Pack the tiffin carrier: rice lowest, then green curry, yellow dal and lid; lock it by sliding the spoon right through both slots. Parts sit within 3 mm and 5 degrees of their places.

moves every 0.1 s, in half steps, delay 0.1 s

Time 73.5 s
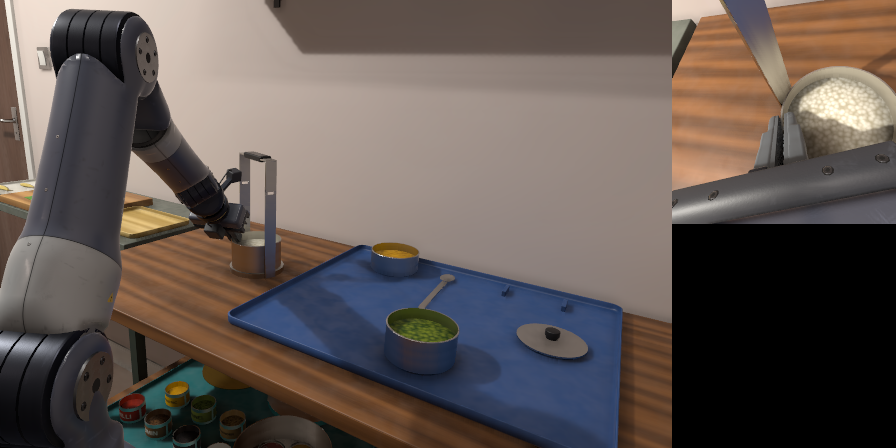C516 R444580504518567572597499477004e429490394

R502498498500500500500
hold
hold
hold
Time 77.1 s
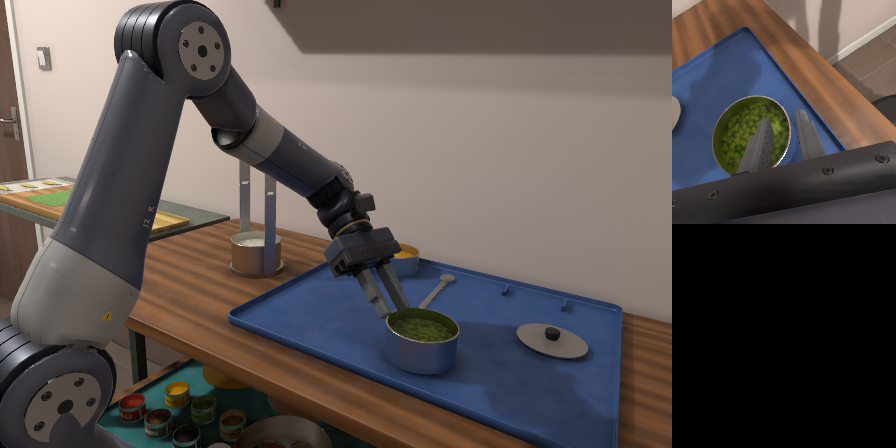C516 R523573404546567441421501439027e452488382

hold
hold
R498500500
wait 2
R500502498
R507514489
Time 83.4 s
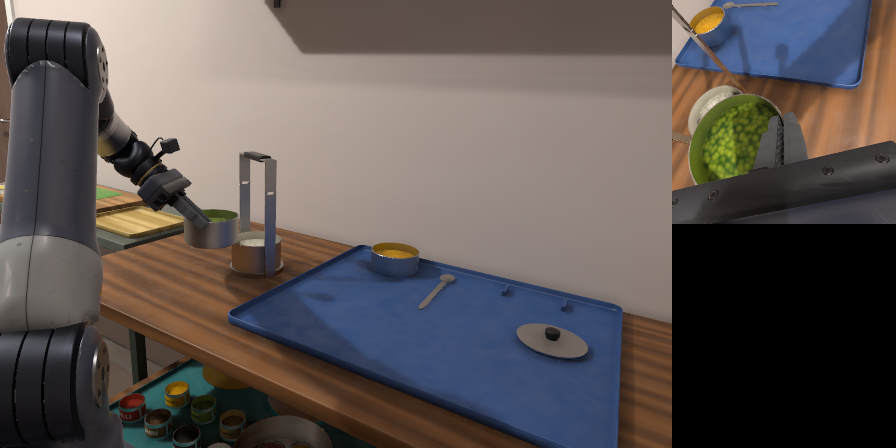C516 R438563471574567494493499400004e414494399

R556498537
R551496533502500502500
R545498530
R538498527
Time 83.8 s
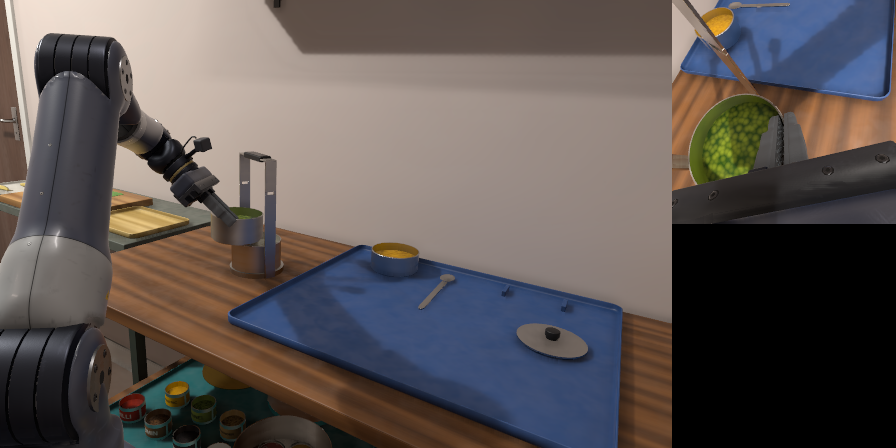C516 R449563478572569493491499400004e418496403

R531498520
R526500514
R518506510
R511512505
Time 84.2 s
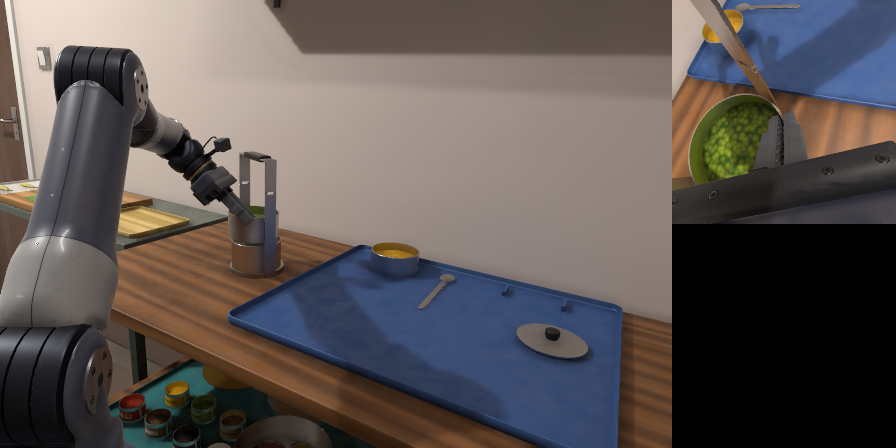C516 R456564484572569493492499400004e421499407

R504512501505500495500
R499510496507500493500
R497504496505500493500
hold
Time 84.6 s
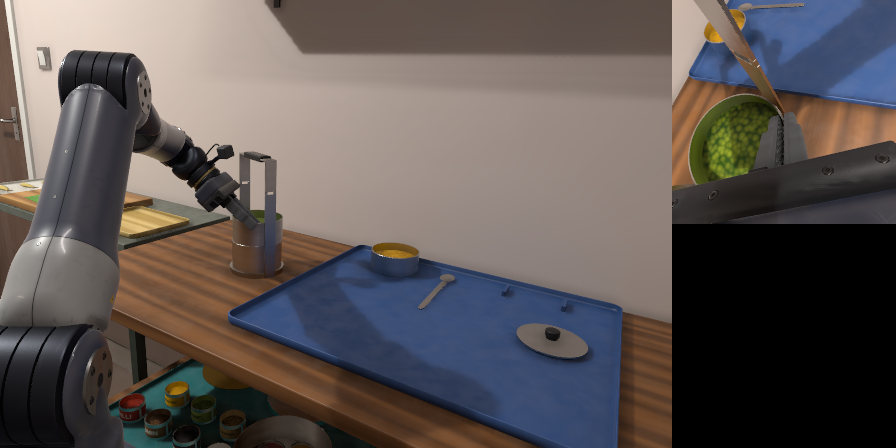C516 R458567484575566495492502400004e420500408

hold
R500496498
hold
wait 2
R502498498500500500518
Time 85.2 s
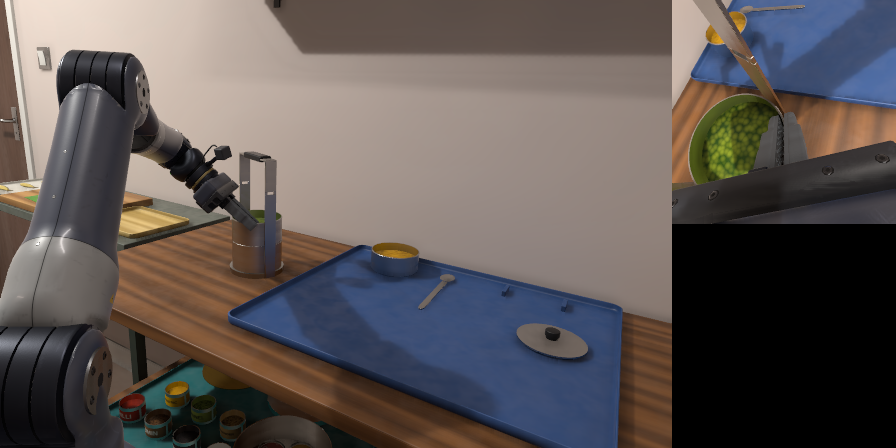C516 R457567484575566495492502400004e420500408

hold
R502500498502500500500
hold
R502496498
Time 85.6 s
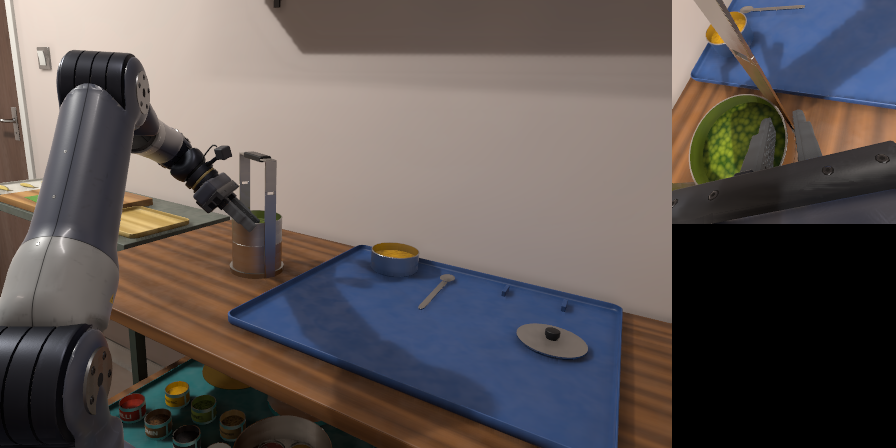C516 R457567485575566495492502400022e420500408

R499480496
R497460492
R484458484
R468468474
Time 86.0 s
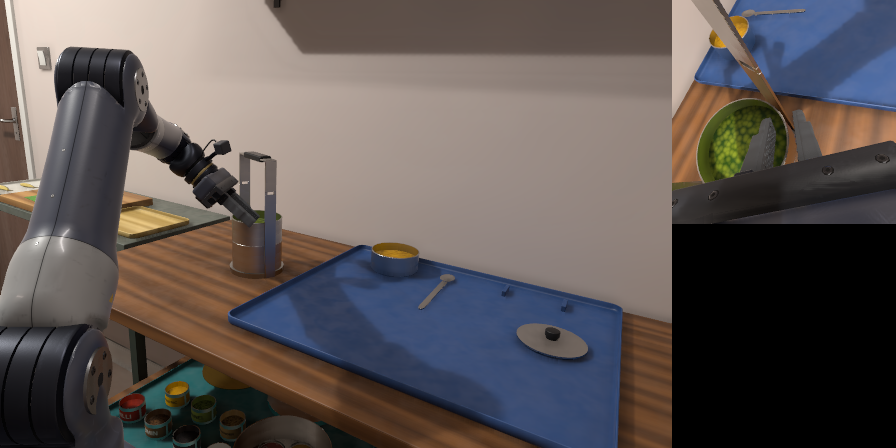C516 R457562484575566495492502400022e420499406

R461480465
R461484455
R489482447500498500500
R522478444498494500505
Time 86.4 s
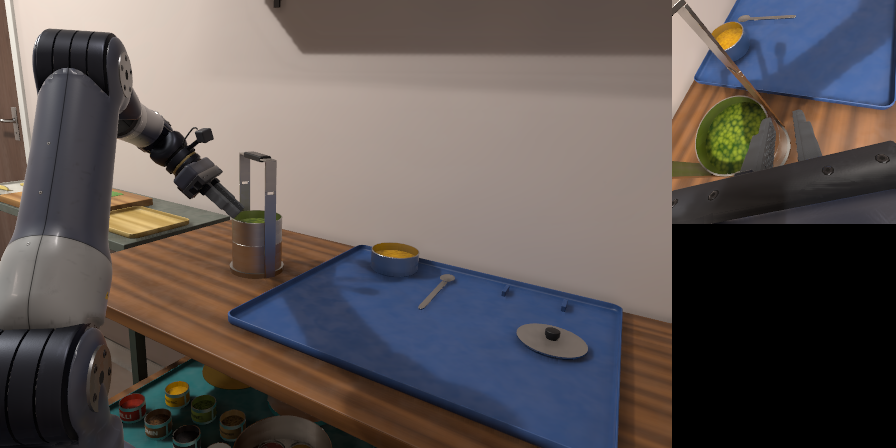C516 R449557477575566495492502400022e418494400

R554474442498492502500
R577474443500490502500
R594480450500490500500
R600488466500490500500
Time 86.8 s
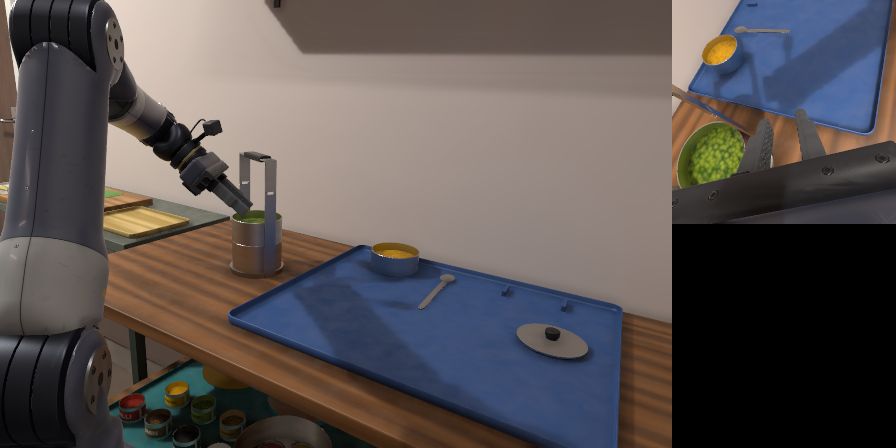C516 R459552465575566500498502400027e422486386

R601500488500488500500
R606512505500488500500
R604522522500488500500
R597528533500488500500
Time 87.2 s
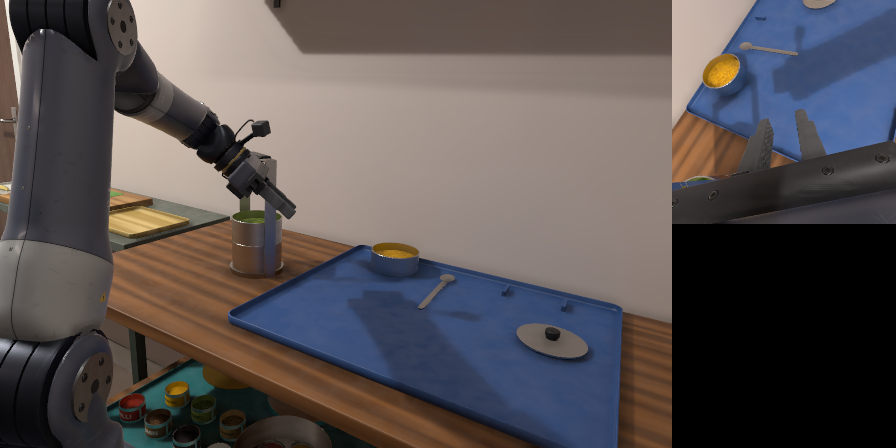C516 R482552461575566506507501400027e429483380

R592534540500488500500
R592538548500486500500
R590538552500486500500
R586538551500488500500
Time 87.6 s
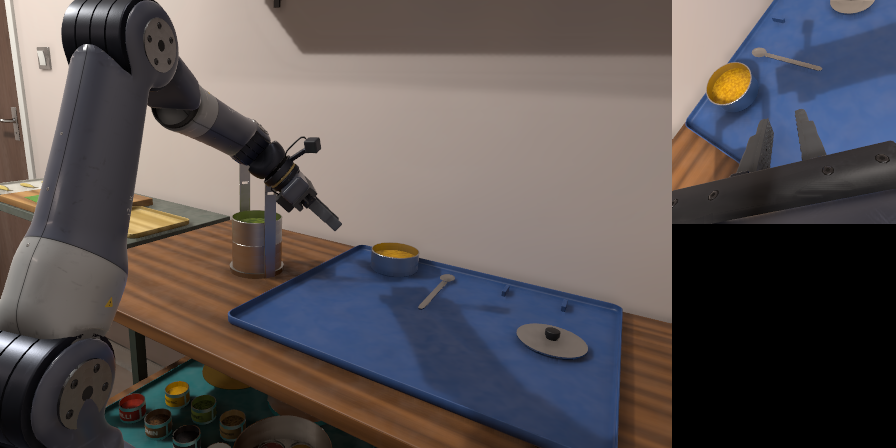C516 R503560470574567513516501401027e438488388

R588540552500488500500
R586538551500488498500
R586538551502488498500
R581536547502488500500
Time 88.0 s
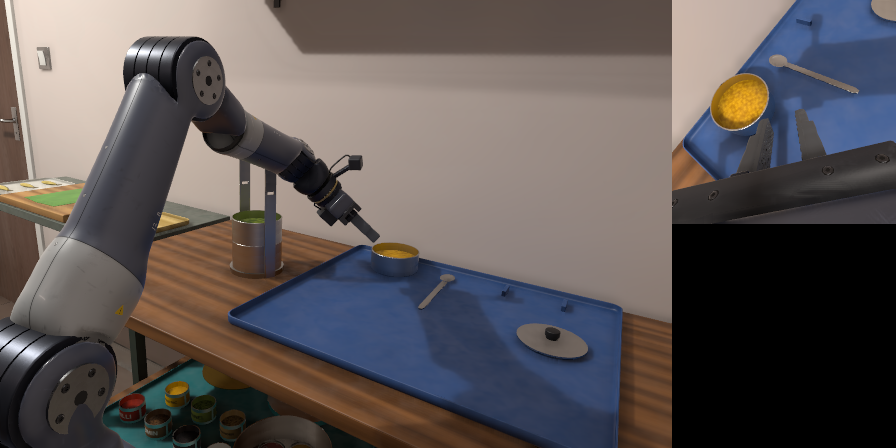C516 R523568481572567518525500403027e448497399

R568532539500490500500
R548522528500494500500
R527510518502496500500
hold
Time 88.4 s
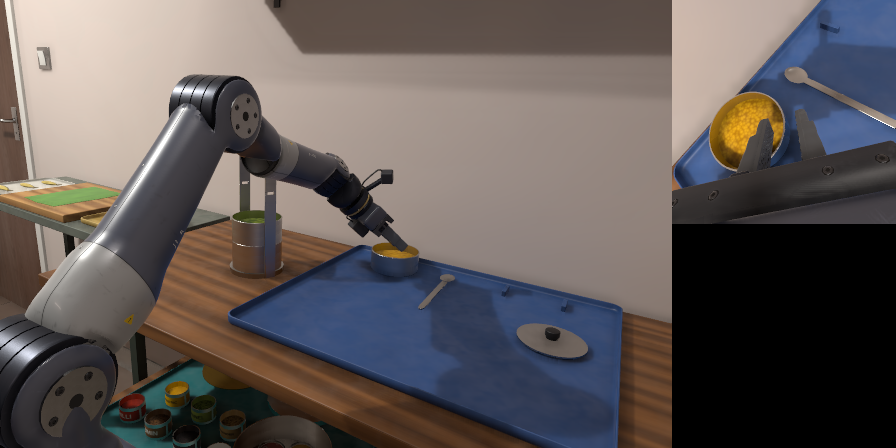C516 R537575490571567523531500405027e458506407

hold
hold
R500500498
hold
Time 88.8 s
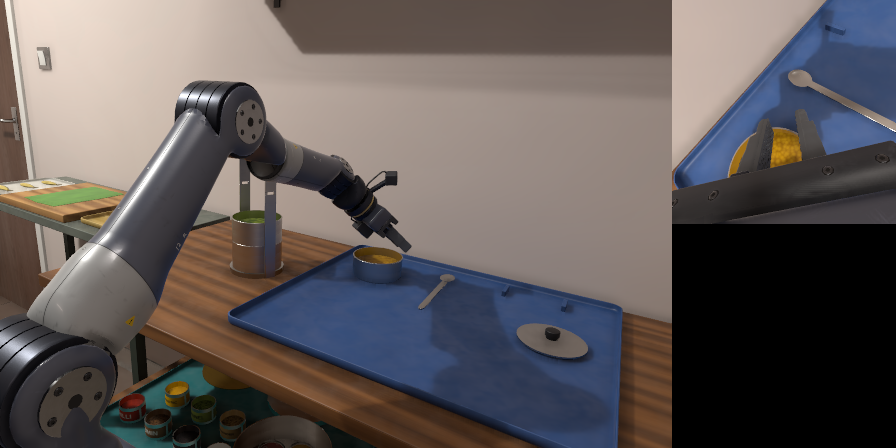C516 R539575491571566524532500405027e458507407

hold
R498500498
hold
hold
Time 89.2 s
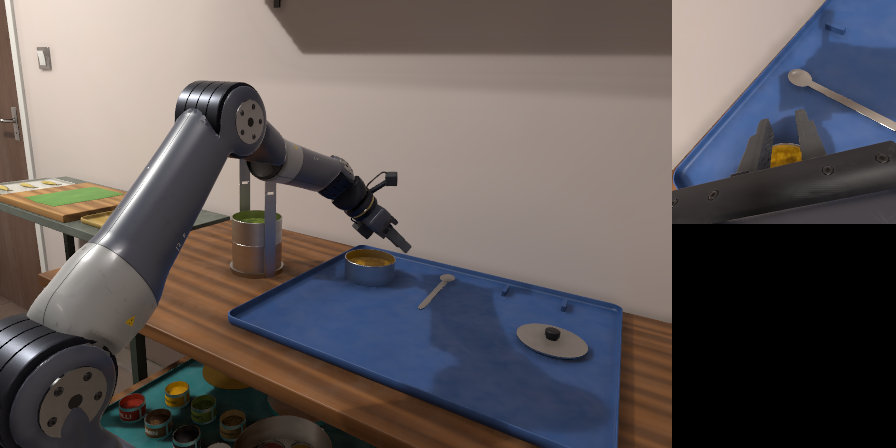C516 R538576491571566524532500405027e458507407

hold
R488498488500504500500
R473498478500508500500
R457496466500514500500
R448498457500518500500
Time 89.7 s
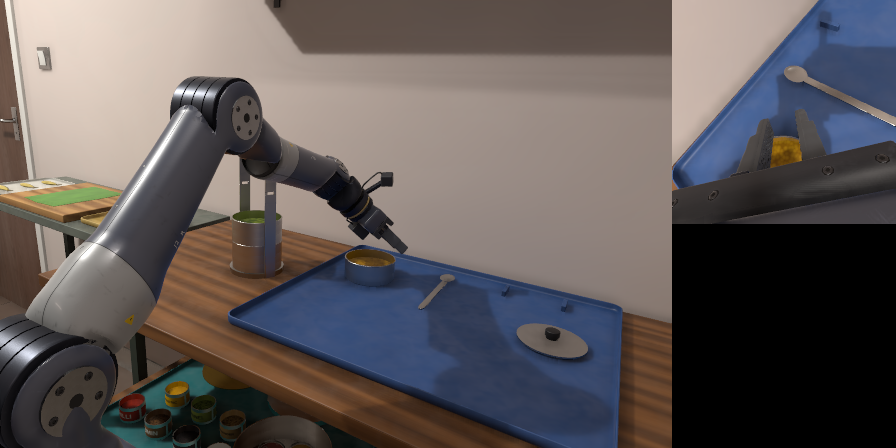C516 R536576488572566522529500404027e457506406

R441498454500518500500
R446498457500518500500
R457498464500514500500
R470498476500510500500
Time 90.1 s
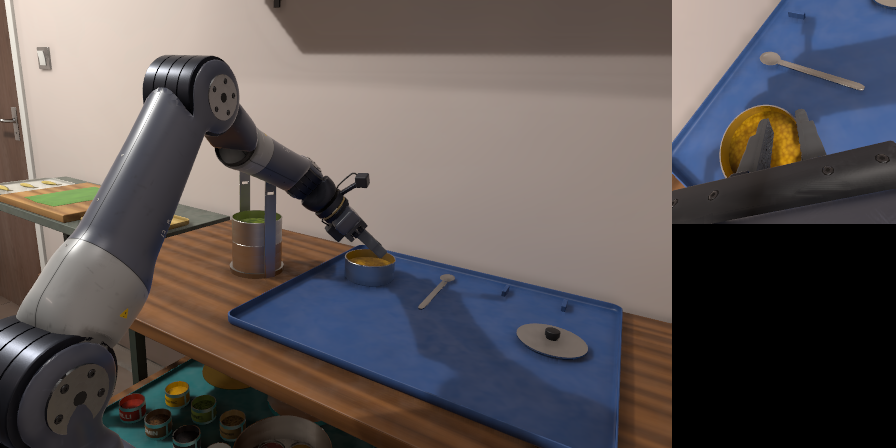C516 R523576479574566512516501401027e450500403

R484498486
R495500495
hold
hold
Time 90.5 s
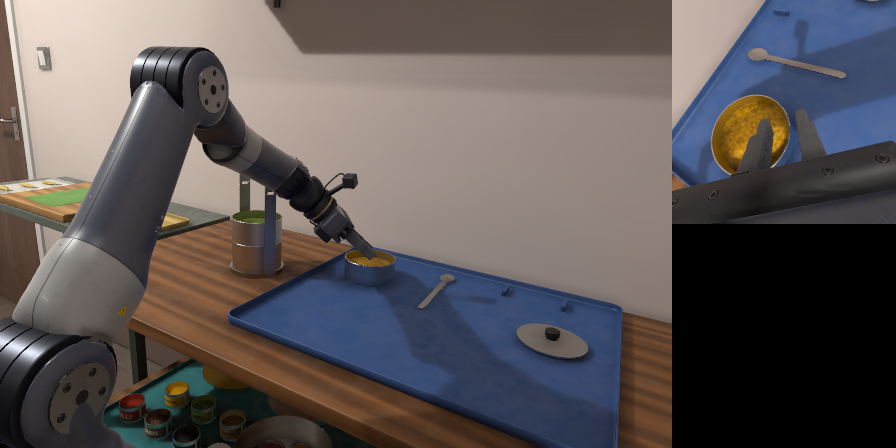C516 R519576476575566509512501401027e447498402

hold
hold
R500498498
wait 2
R510510501
R520522501500500502500
R520530501
R516528500
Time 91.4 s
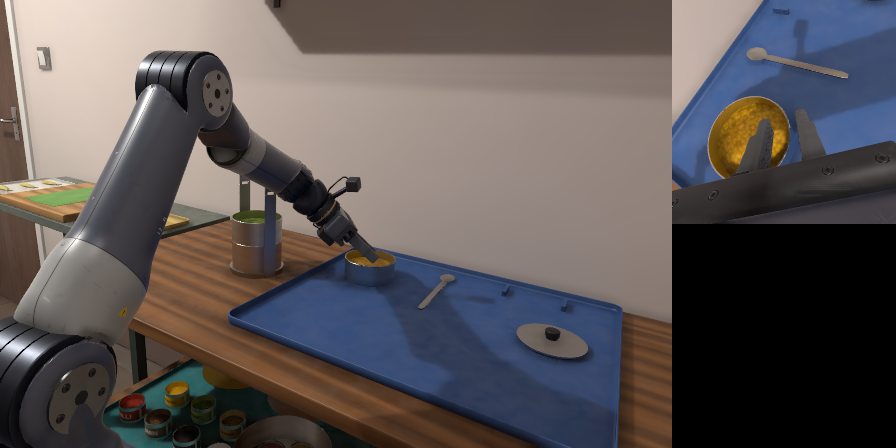C516 R522578477574567509512500401027e449500403

R510524499
R506520499
hold
R502502498
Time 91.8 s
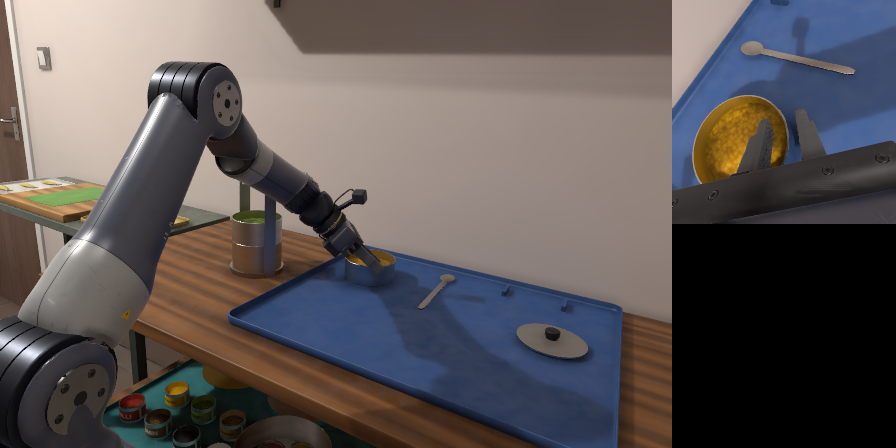C516 R524584477574567509512501401027e451502405

hold
R499498496500500500473
hold
hold
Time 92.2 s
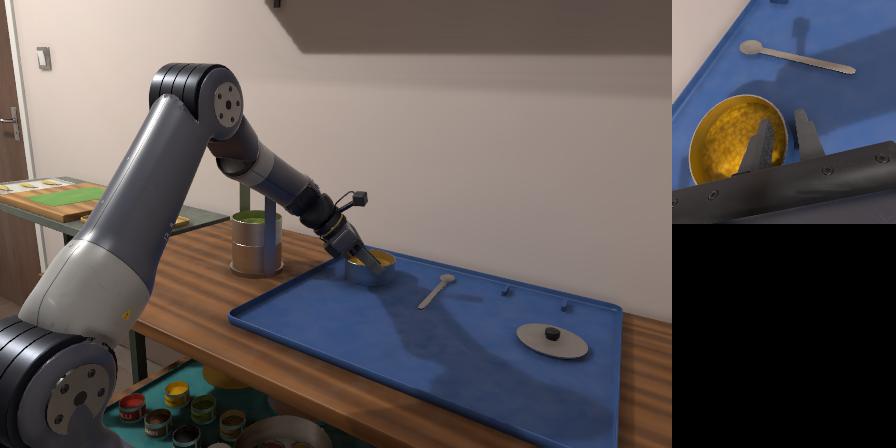C516 R524584477574567509512500401017e451502405

hold
hold
R500500498
hold
R500500498500500500500
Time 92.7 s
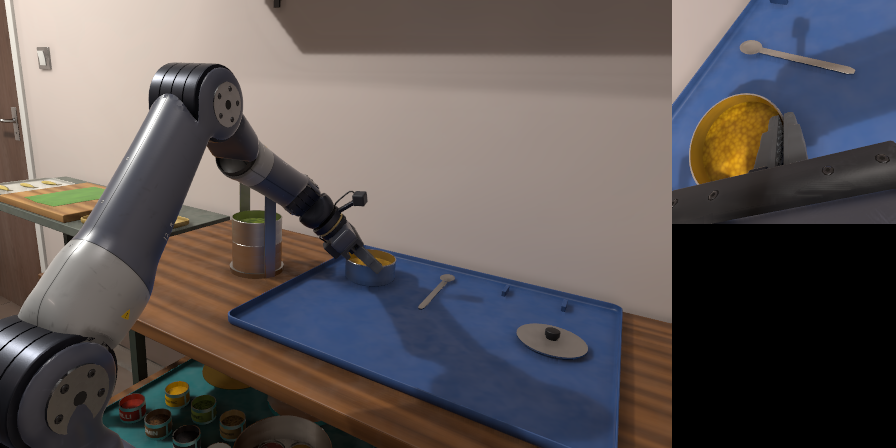C516 R524584477574567509512500401004e451502405

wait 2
R500476498
R497454496
R484434488
R466430474502502500500
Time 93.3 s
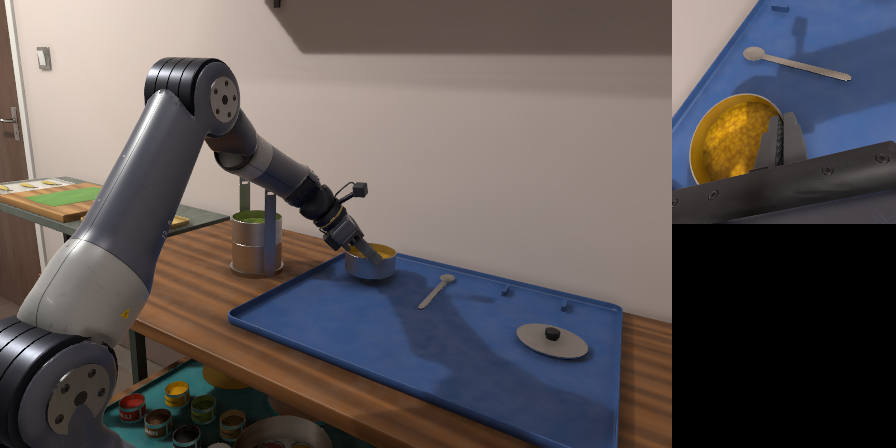C516 R524579476574567508512499401004e450501404

R446436457502504500500
R430450445502506500500
R421462438502508500500
R418472437500508500500
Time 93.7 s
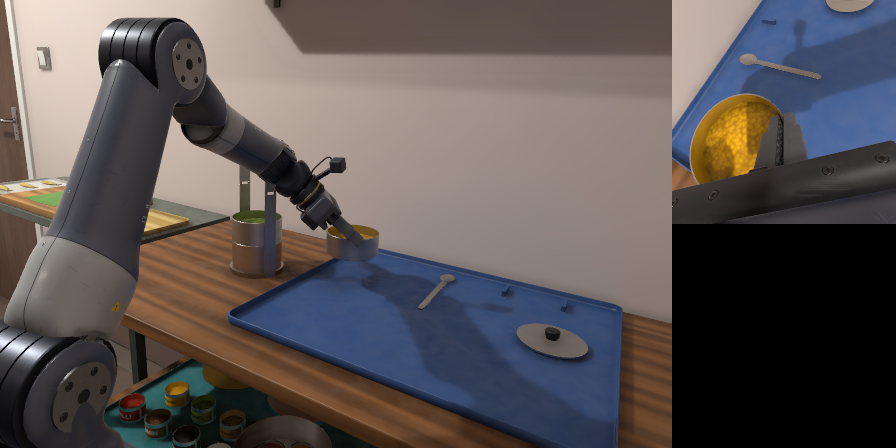C516 R508566465574567506508500400004e440489390

R416478435500506500500
R414478433500506500500
R414480433500508500500
R414482437502508500500
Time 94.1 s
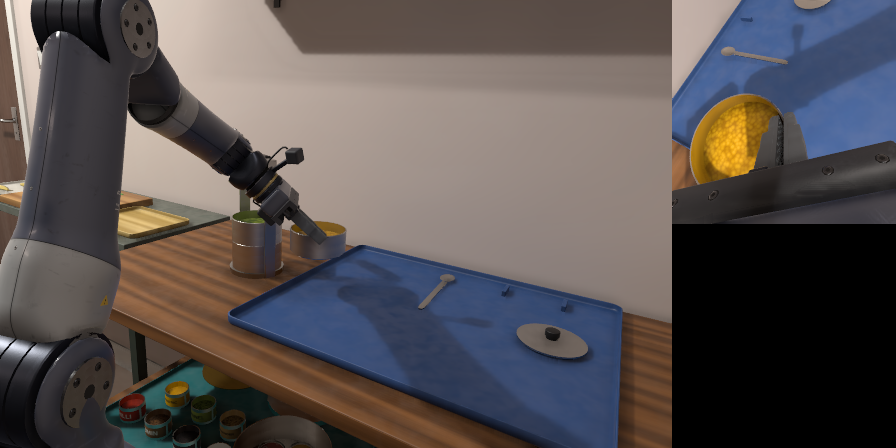C516 R489561451574567502503500400004e431482377

R411482444502506500500
R406482451500506500500
R401480469500508500500
R400480494500508500500
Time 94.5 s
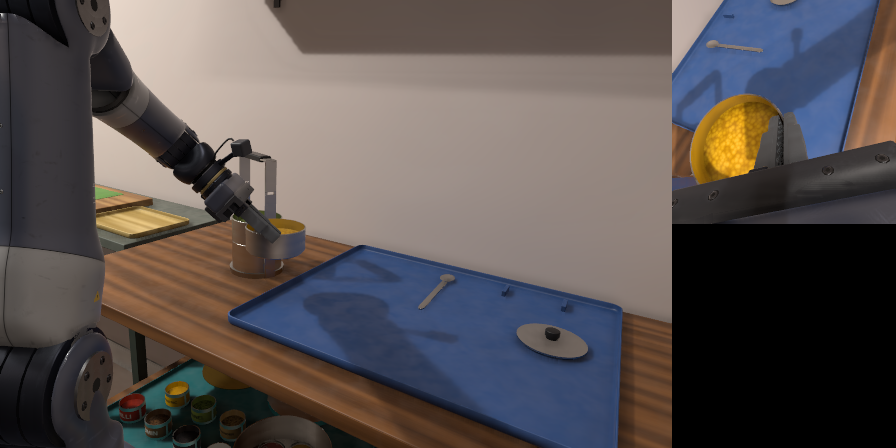C516 R471558441575567500500500400004e427480368

R400482518502508502500
R405484540502508502500
R417486558500506500500
R425486571500504500500
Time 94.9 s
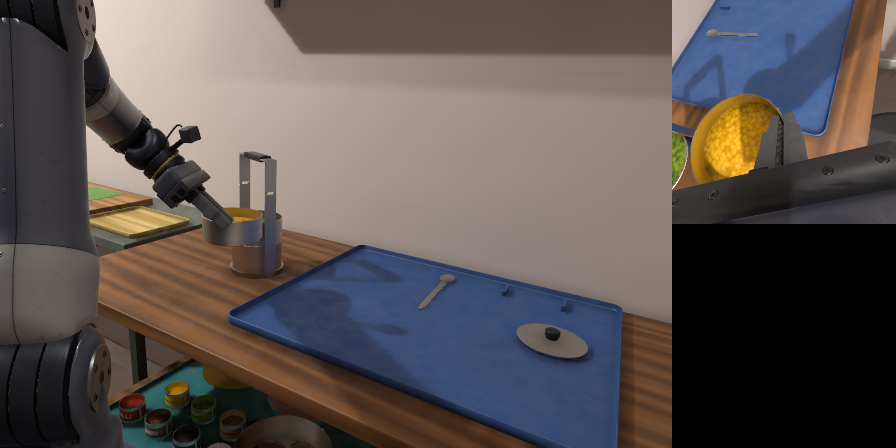C516 R448554449574567495494500400004e420482376

R434488578502504500500
R440490577502504500500
R454492559
R467492541502502500500
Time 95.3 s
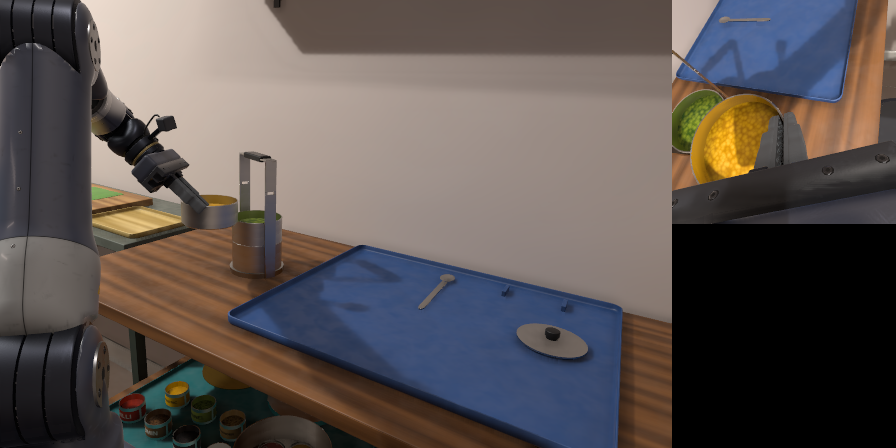C516 R435552463574567493491499400004e415487388

R485494520
hold
hold
hold
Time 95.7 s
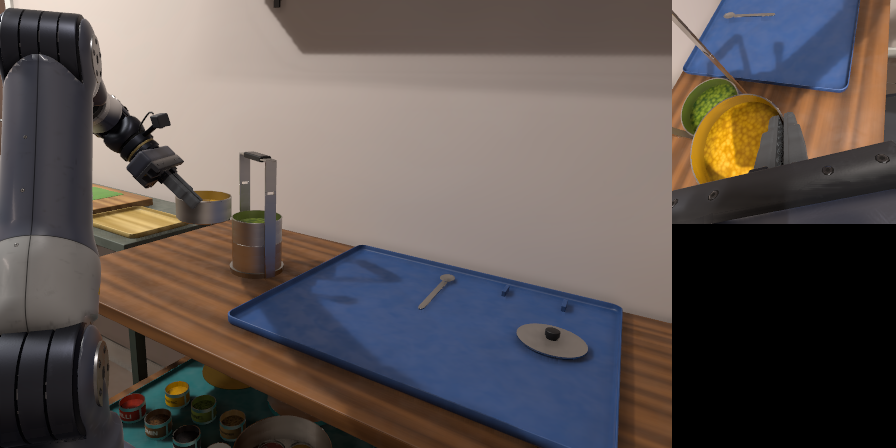C516 R432552468573567493490500400004e412491393

R519496509
R538496523502500502500
R551498533501500504500
R556498537501500504500
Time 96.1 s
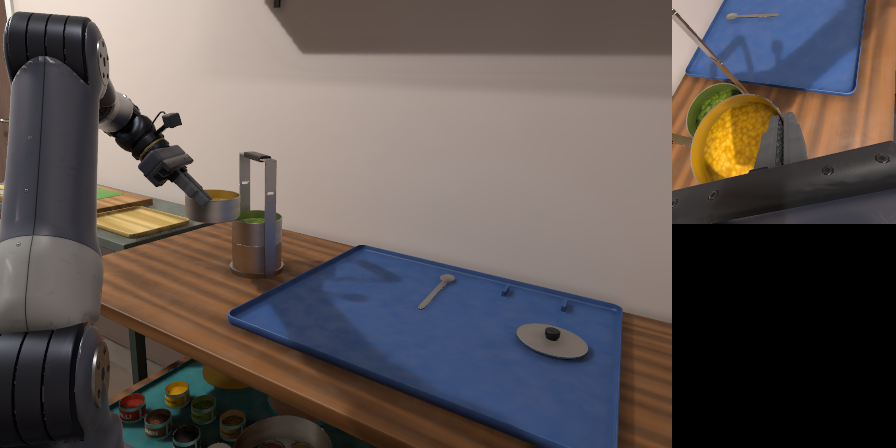C516 R438552471573568493490500400004e414491395

R556498537
R553498533502500502500
R547500530
R540498525
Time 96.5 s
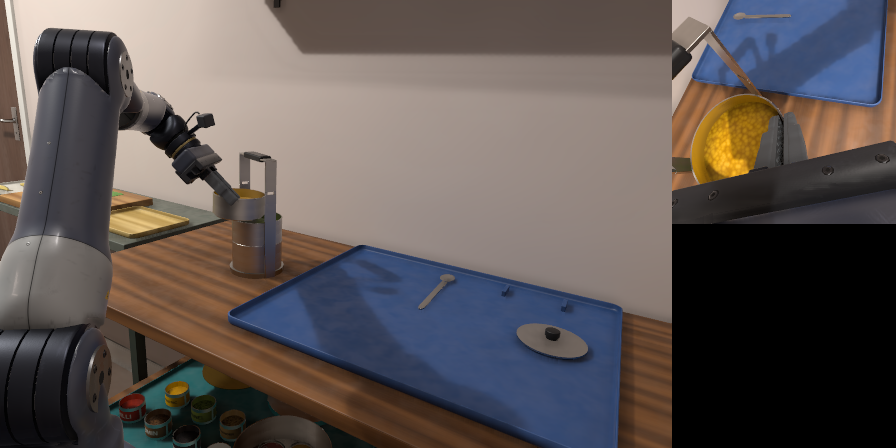C516 R450552479571570492490499401004e418495401

R533500520
R526500514
R519506509
R511512505
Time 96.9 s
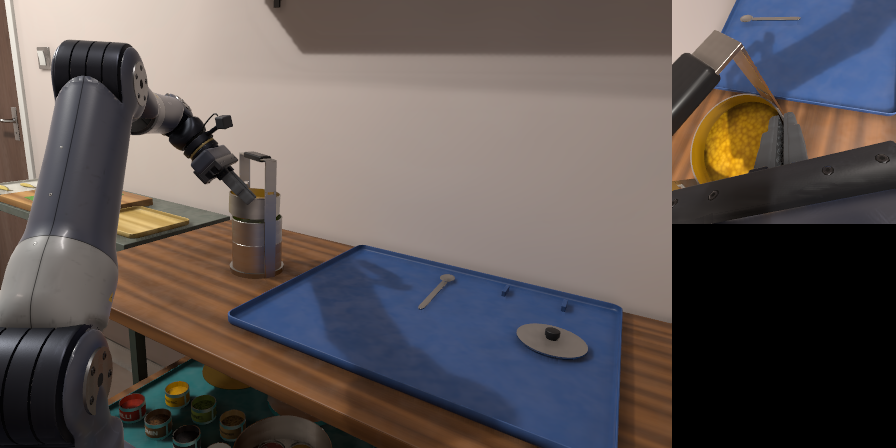C516 R456553484571570492490499401004e421497405

R504514499505500495500
R500510498507500493500
R497504496505500495500
hold
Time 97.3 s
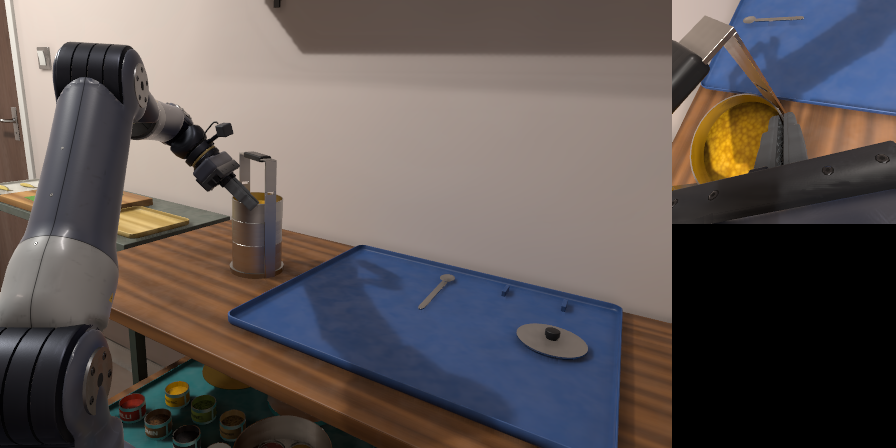C516 R457556484574568494490502401004e421498405

hold
hold
R500500498500500500518
hold
R502500498
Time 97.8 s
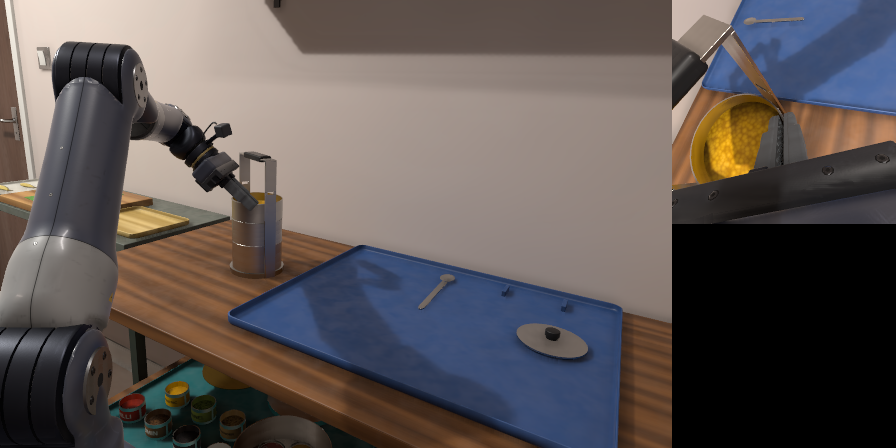C516 R457556484574567494490502401011e421498406

hold
hold
hold
R499486496
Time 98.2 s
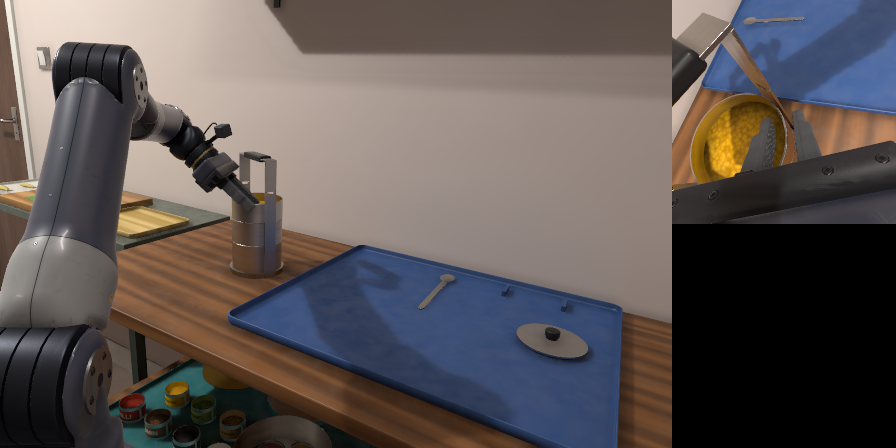C516 R457556484574567494490503401022e421498406

R497464494
R490454489
R477462481
R466478472
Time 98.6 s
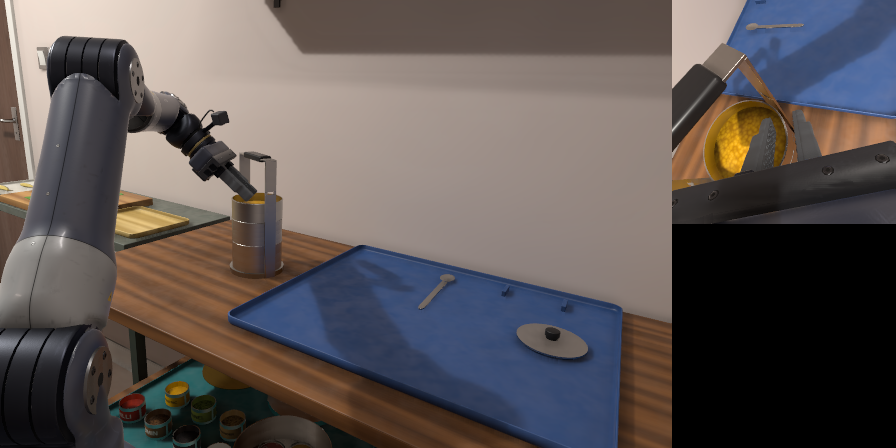C516 R455549483574567494490503401022e420497404

R459486463
R474494455
R502502453
R536510455500500500522
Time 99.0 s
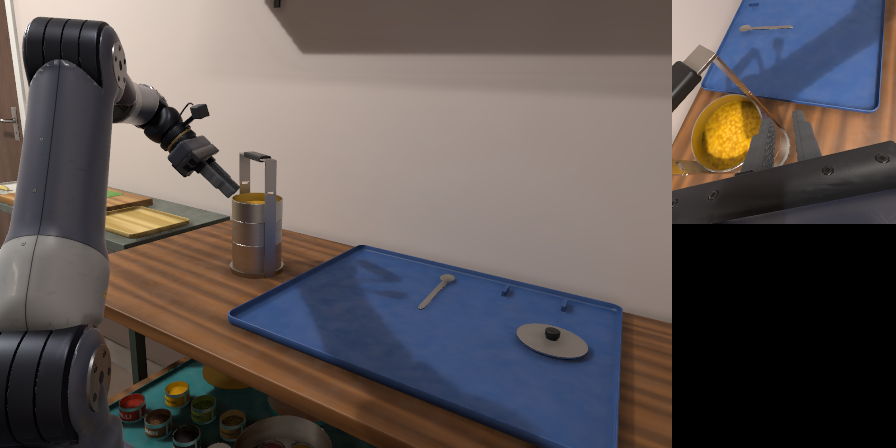C516 R448547475574567495490503401022e418492397

R564516455
R582520454498498500500
R589520455
R593520457
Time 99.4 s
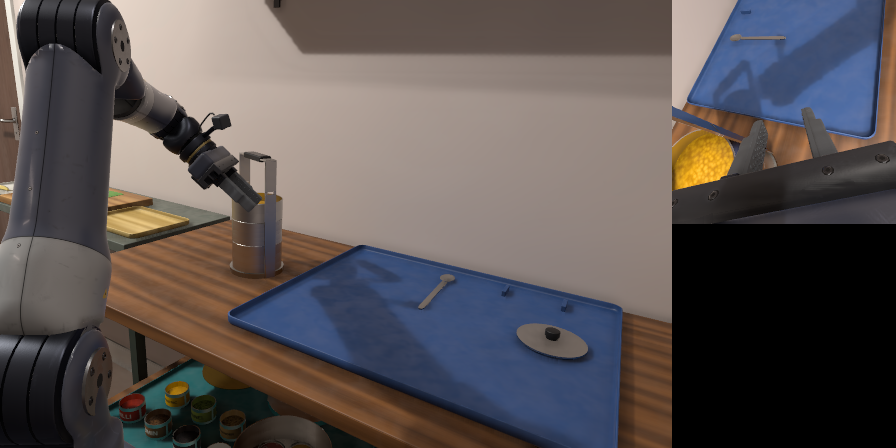C516 R463551465574567495491502400044e423487389

R591520459500500498500
R593520457500498498500
R589520459
R591520459
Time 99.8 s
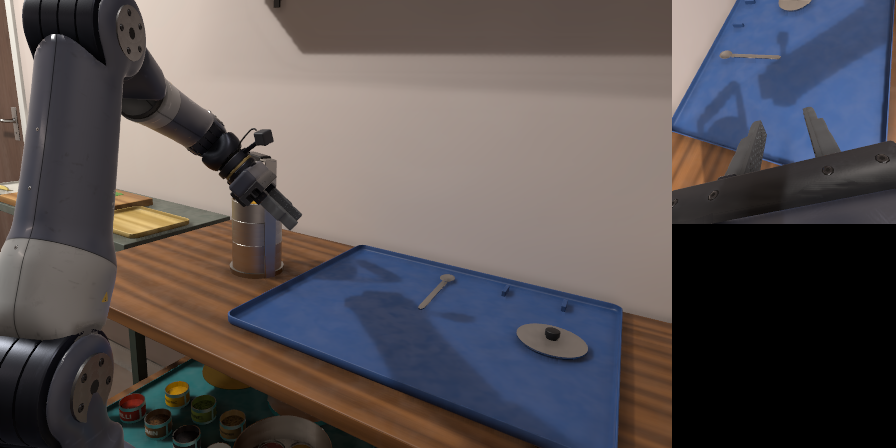C516 R484556456575566495492502400044e429485383

R591522461
R593520461500498498500
R594520463
R594520465
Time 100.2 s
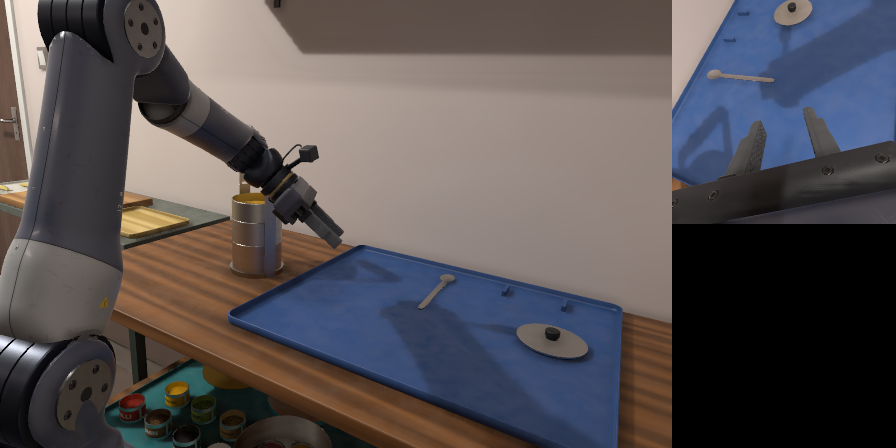C516 R507561447575566496493502400044e437484379

R594522467
R595522469500498498500
R595520471
R597520472500498498500
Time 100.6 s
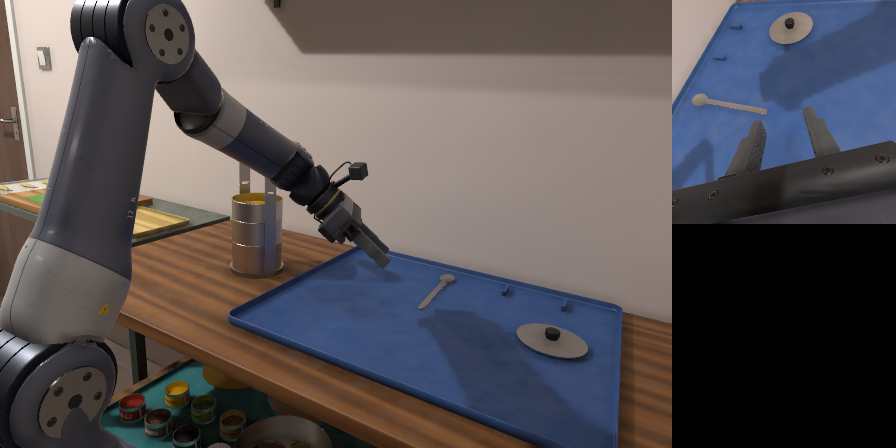C516 R525566441576565496494501400044e443485380

R597520474
R596522476
R598522476500498498500
R596520478
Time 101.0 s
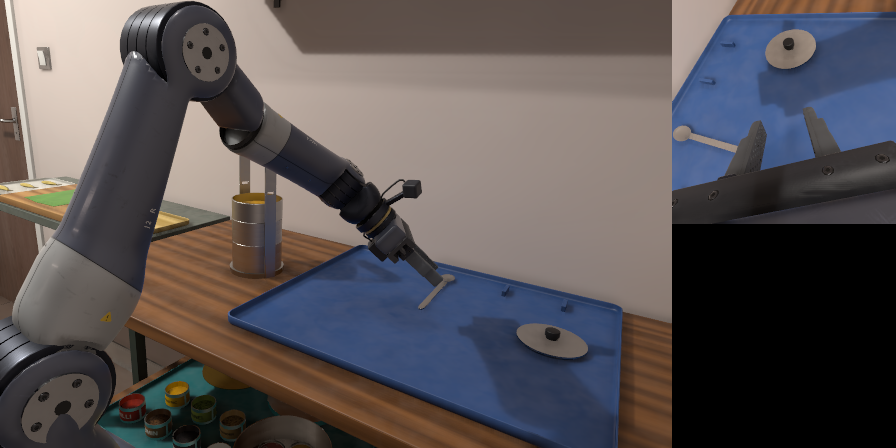C516 R547571435576565496494501400044e454489382

R596520478
R596520478
R598520478500498498500
R594520479
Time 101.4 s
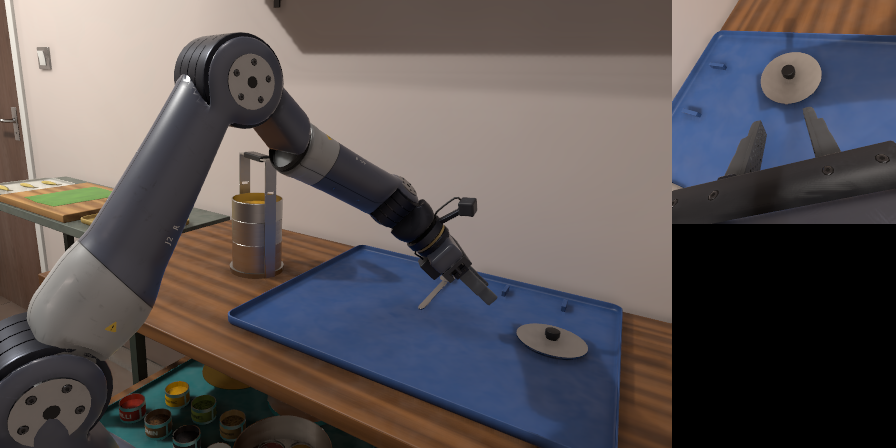C516 R569576430576565497495500400044e466495384

R592520479500498498500
R578516481
R559510486
R535504493
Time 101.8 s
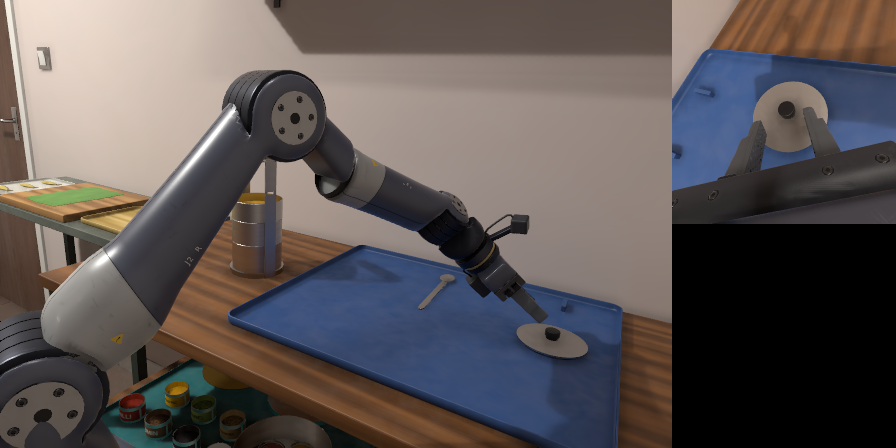C516 R589580425577564497496500400044e480505385

R514502498
hold
R498498500
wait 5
R508512499
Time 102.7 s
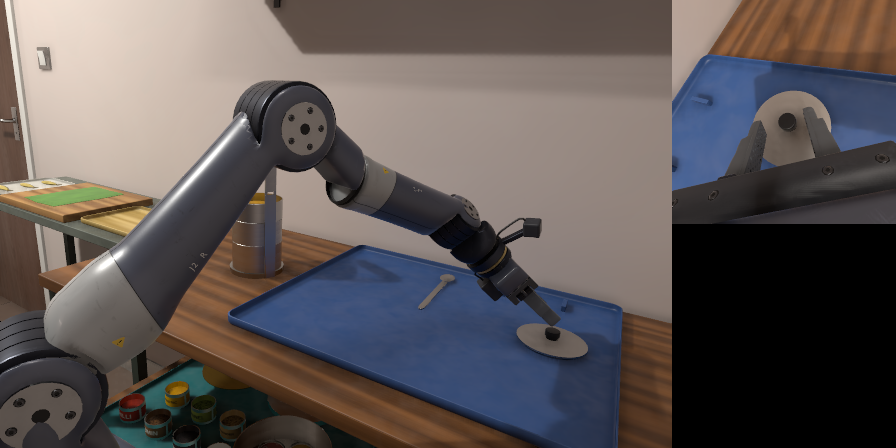C516 R591581425577564497496500400044e482507385

R518524499500498500500
R520528499
R516526498
R510524497
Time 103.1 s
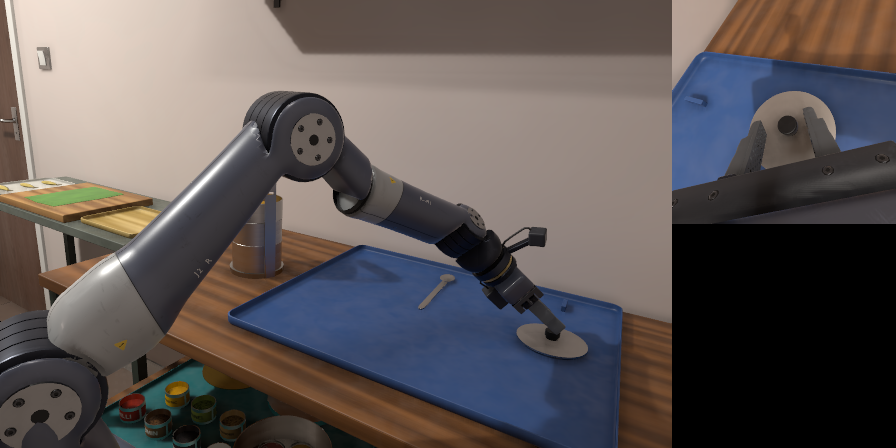C516 R594585425577564498497500400044e485510386

R506520497
R502510500
hold
hold
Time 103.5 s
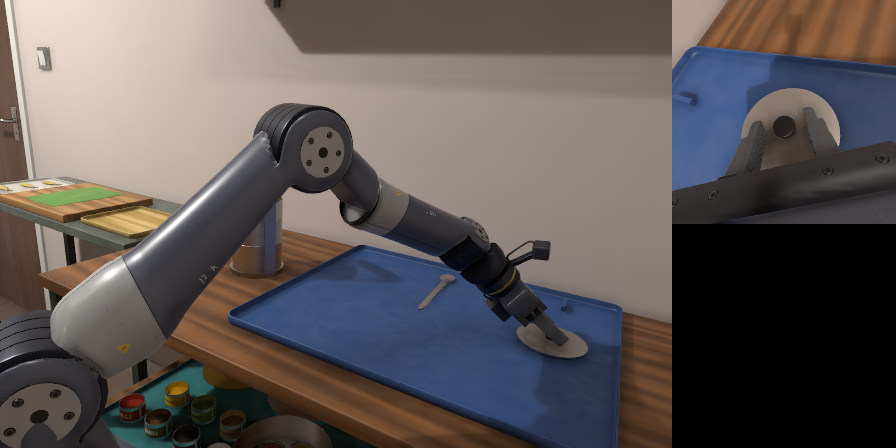C516 R596590425577564498497500400044e487513387

R498498498500500500460
R498498498500500500460
R500498498500500500460
R500498498500500500466
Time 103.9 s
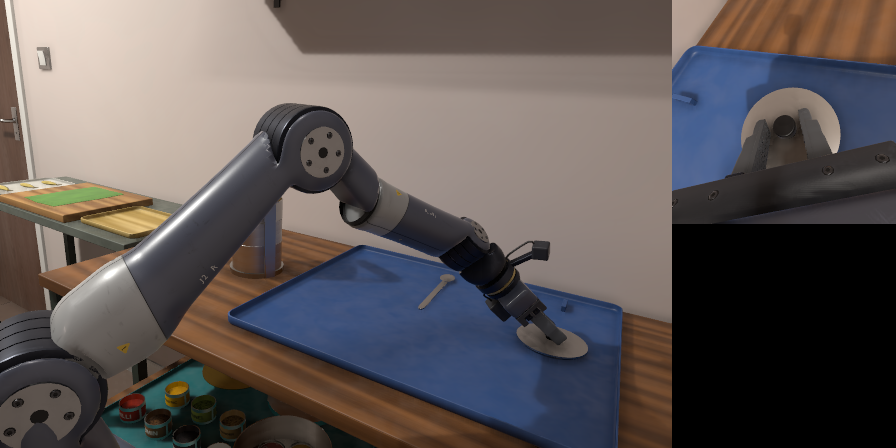C516 R595590425577564498497500400025e487513387

hold
hold
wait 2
R498476498
R494450501
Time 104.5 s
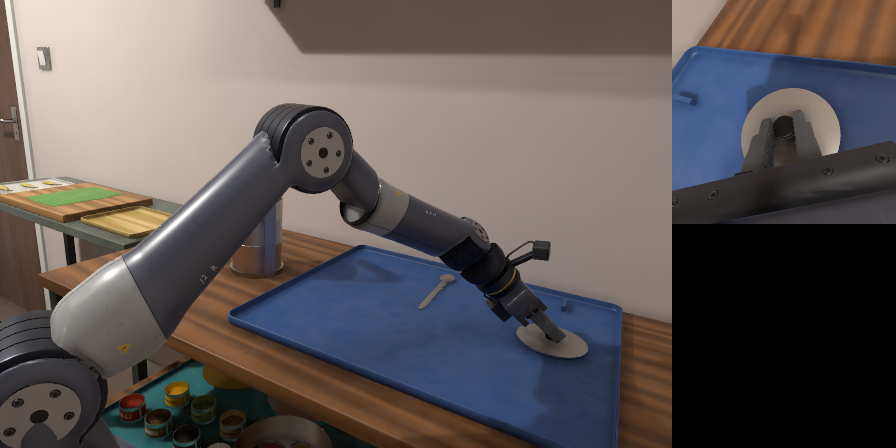C516 R595589425577564498497500400022e487513387

R480430505
R461424508500496500500
R435428511500492500500
R415442516500492500500
